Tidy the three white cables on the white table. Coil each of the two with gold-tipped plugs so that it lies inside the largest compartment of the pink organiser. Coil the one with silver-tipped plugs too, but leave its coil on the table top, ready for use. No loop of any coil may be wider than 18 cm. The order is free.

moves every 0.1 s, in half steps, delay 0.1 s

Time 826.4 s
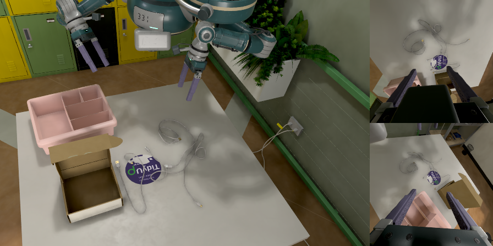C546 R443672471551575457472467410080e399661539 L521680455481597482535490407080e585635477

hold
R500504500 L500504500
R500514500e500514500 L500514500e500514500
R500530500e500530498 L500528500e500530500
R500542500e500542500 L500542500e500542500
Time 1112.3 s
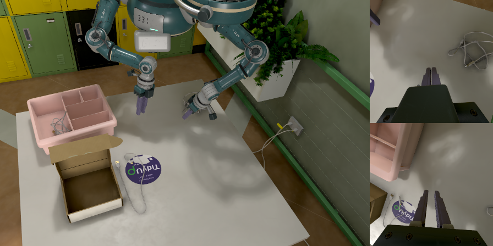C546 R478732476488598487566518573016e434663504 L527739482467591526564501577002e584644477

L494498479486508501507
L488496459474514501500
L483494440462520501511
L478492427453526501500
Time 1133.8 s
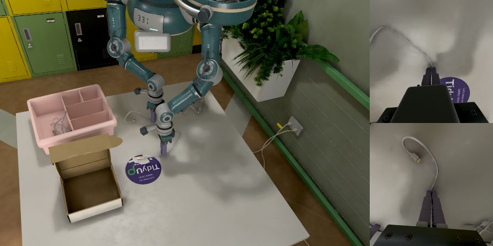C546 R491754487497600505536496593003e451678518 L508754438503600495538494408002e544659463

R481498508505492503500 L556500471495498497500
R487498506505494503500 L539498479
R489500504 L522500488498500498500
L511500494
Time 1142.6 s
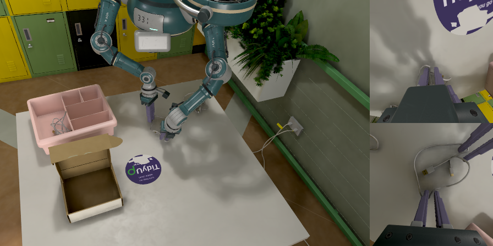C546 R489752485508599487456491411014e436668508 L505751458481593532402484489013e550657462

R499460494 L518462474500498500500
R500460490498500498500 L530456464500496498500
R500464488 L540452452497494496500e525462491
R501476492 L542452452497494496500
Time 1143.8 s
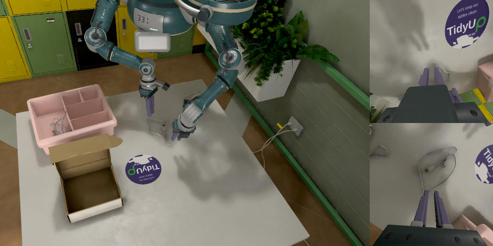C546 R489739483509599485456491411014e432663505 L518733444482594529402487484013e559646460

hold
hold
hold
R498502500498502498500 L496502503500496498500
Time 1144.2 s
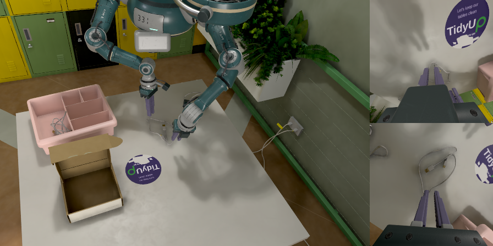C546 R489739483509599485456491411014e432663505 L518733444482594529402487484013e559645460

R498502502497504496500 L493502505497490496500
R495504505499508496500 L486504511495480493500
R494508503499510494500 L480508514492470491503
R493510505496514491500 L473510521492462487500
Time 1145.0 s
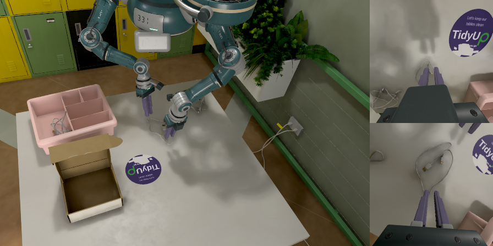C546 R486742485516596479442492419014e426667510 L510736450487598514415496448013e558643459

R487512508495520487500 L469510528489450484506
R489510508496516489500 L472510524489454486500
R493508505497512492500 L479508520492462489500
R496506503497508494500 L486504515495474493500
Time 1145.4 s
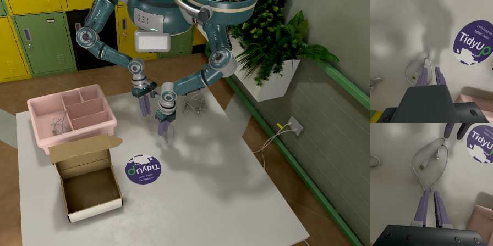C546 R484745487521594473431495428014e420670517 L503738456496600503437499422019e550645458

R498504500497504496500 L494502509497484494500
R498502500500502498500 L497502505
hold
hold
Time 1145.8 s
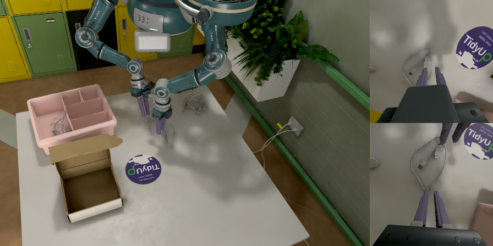C546 R483746487523593470428496431014e419671519 L501739458500600500448500414019e547647457

R505510495 L500518500
R510522490 L498536500500502500500
R514530487 L498546502500504500500
R512532488 L498544500
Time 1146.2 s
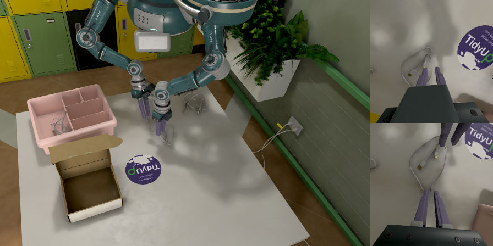C546 R484748486523593471428496431014e421672519 L501743458500600500448500415019e545649458

R508526490 L500534500
R505518495 L500524500
L500512500500500500500
R500502498
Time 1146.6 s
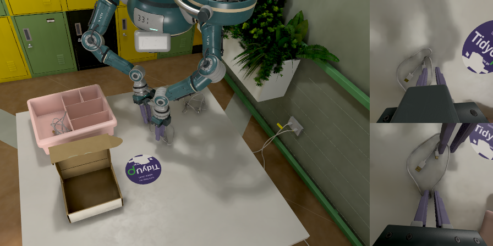C546 R486754484523593471428496431014e425674519 L501750458500600500447500415019e543654460

hold
R500500498498500500486 L500498500500500500480
hold
hold
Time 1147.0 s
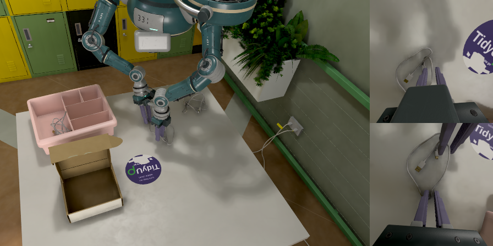C546 R486754484523593470428496431014e425674519 L501751458500600500447500415019e542654460

hold
hold
hold
hold
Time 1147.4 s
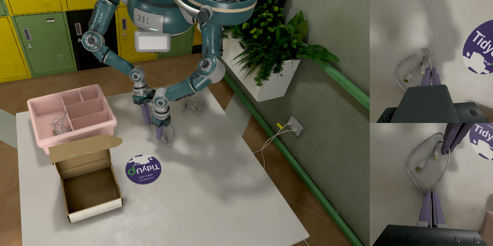C546 R486754484523593470428496431002e425674519 L501751458500600500447500415003e542654460

hold
R500496500 L489502494500498500500
R500490500498500502500 L476504490500494500500
R498488500 L465504488500488500500e466504502
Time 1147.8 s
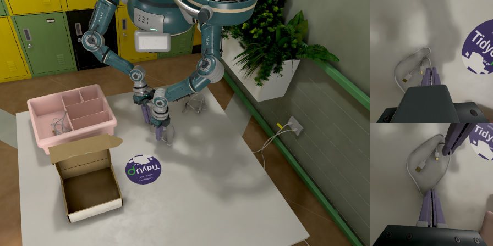C546 R486753484523593470428496431002e425674519 L499751458500600500448500415003e542654460

R500488500 L461500489500478500500
R500490500 L462500491500460500500
R500492500 L469500498500440500500
L480500504498420500500
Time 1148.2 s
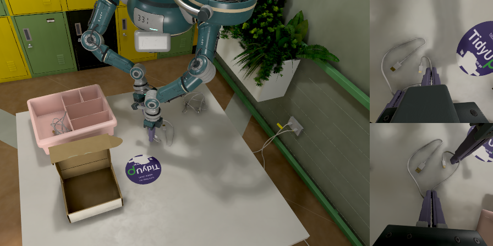C546 R486751484522593469428494431002e425673518 L492751456501600501469501405003e535656461

L487500505498404500500
L493500507500394502500
L498500511500390500500
L500500512500386500500
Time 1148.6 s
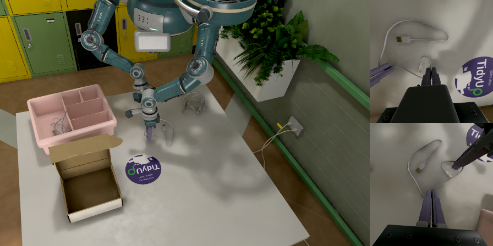C546 R486750484522593469428494431002e424673518 L489751457500600500539500408003e534658462

L498500513498386500500
L498500513500386500500e507512507
L498500513500392500500e505510505
Re501496494 L499500508500432500500
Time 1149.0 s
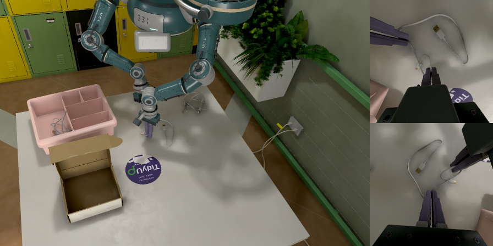C546 R486750484522593469428494431002e424673518 L489751460500600500594500466003e536661464

L500500502500476500500
hold
hold
hold
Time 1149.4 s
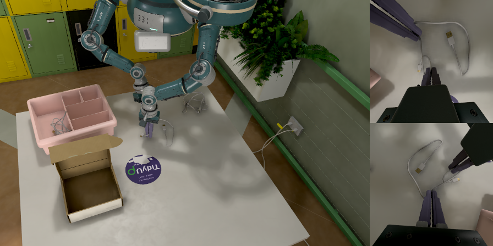C546 R486750484522593469428494431002e425673518 L489751461500600500599500486003e536662465

hold
hold
L500500498500538500500
L499500496500576500500
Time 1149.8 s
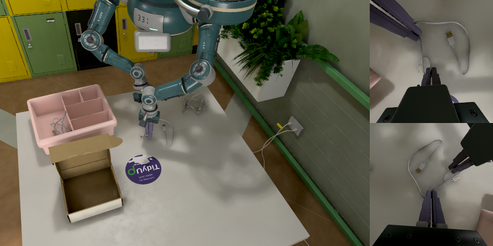C546 R486750484522593469428494431002e424673518 L489751461500600500599500485003e536662465

L499500496500592500500
L502500498500594500500
L502500498500596500500
L502500498500588500510
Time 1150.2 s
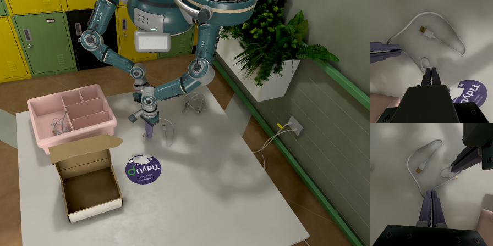C546 R486750484522593470428495431002e424673518 L489751460500600500566500424003e535660463

L500500498500554500500
L500500500500520500500
L500500500
hold
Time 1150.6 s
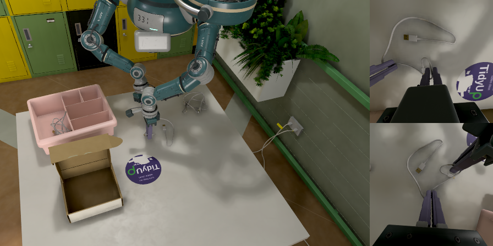C546 R486750484522593470428495431002e424673518 L489751459500600500537500407007e534659463

hold
L500498500
L500490500
L500480500
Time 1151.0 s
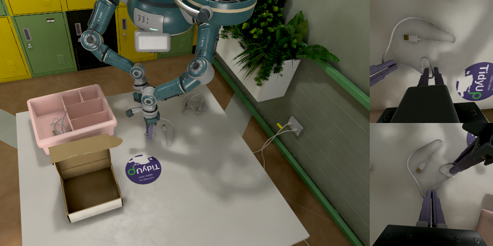C546 R486750484522593470428495431002e424673518 L489751459500600500538500407013e534659462

L500470500
R498500500502500500500 L502464498500504500500
R487502505506502499500 L509464496503520504500
R472506511510502498500 L517468493503540508500
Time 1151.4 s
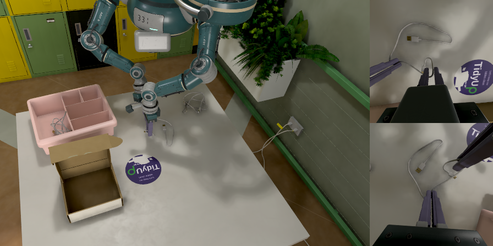C546 R486750484522593470428495431002e424673518 L489744459500600500535500406013e536655461

R459510518514502497500 L524472489504556511500
R449512522518504497500 L530474486506564511500
R445512522518504499500 L532474484506570513500e541468492
R449508520514504501500 L530478488506570513500
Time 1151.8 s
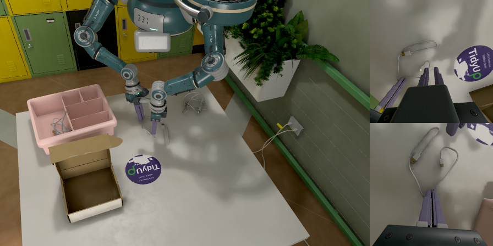C546 R477752487523595480426504433002e418670519 L495738457493600505493505400013e545650458

R459506518511504502500 L525490493506570513500
R468506514509502502500 L520500498508572511500
R483504507 L514504499508572511500
L514504499506570511500
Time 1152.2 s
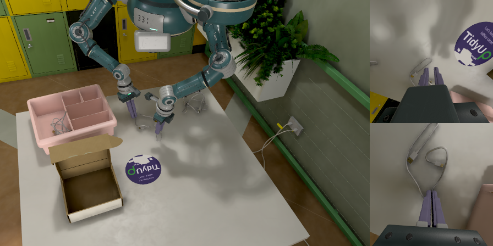C546 R468754491522597486424508435002e413667521 L500736456489598516444507417013e551646458

L512504500506558509500
L510502500505546507500
L504500499503526506500
hold
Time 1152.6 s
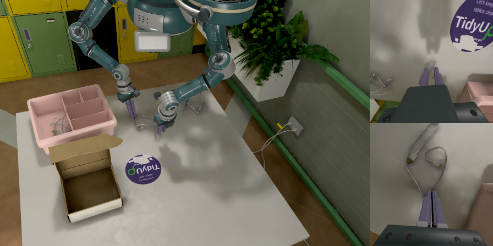C546 R468754491522597486424508435002e413667521 L502737455490597524417505445013e551647458

hold
hold
L493508505498514500500
L488518510498526500500
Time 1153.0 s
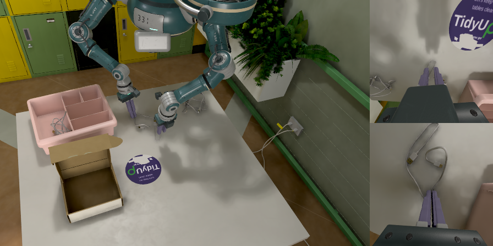C546 R468754491522597486424508435002e413667521 L502737455490597524415504447013e551648459

L482526513498536502500
L478528514497544505500
L476528515497546505500
L479530516496544503500
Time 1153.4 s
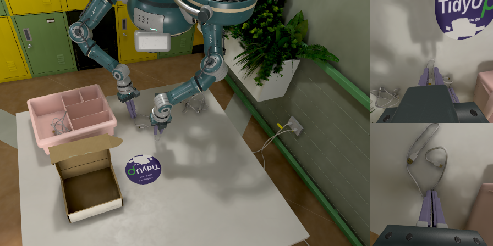C546 R468754491522597486424508435002e413667521 L498742458495597525404501473013e545651459

L486530513498530502500
L494530509498514502500
L497530507
L499530508
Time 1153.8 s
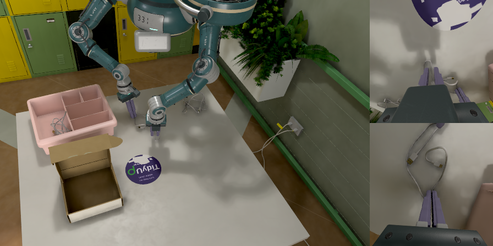C546 R468754491522597486424508435002e413667521 L495749461498597524400500491013e538656461

L499526506
L499522504500500500487
L500512502
L500504502
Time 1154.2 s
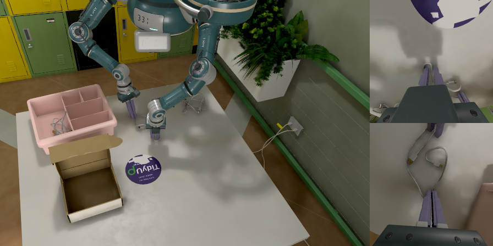C546 R468754491522597486424508435002e413667521 L495754462498597524400500491013e536659463

hold
hold
L498500500500500500500
hold
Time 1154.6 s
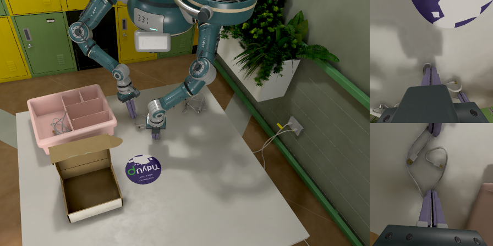C546 R468754491522597486424508435002e413667521 L495754462498597524400500491003e536659463

hold
hold
hold
L500490498500498500500
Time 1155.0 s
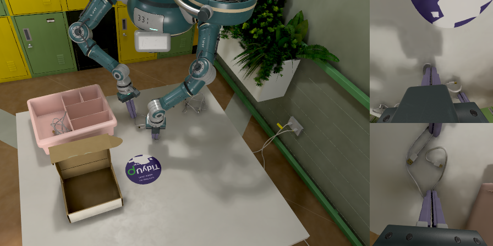C546 R468754491522597486424508435002e413667521 L495754462498597524400500491003e536659463

L502478498500494500500
L503468495500492498500
L503462495502488498500
L501464494502482498500
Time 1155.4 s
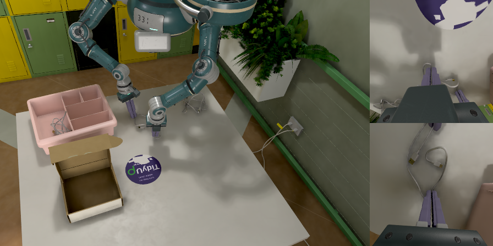C546 R468754491522597486424508435002e413667521 L495749462497597524401501487003e538657461

L503472493501474496500
L503482495501464496500
L501488496503456493500e509484494
L501492494503452493500e507488495
